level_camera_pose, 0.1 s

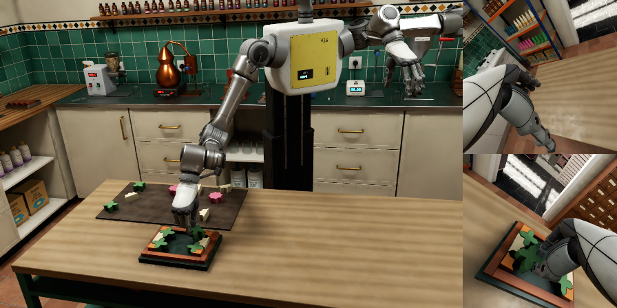R -179 726 1077, 1 100 0, -32 0 -95, 2, tips 16 37 134, 18 64 135, 7 48 68, -11 46 61. L 513 369 1278, 0 100 0, -34 0 94, 104, tips 9 10 133, 25 -112 135, 6 -113 135, -11 -113 131. Base. Camera 1631, -3 40 92, 100 7 0
R455681519501600500468500405002t500500500i500500500m500500500r500500500 L628592569500600500466500594104t500500500i500500500m500500500r500500500 B500500500

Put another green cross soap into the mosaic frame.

R455684519500600500468500405000t502517495i502484494 L628592570500600500466500594104
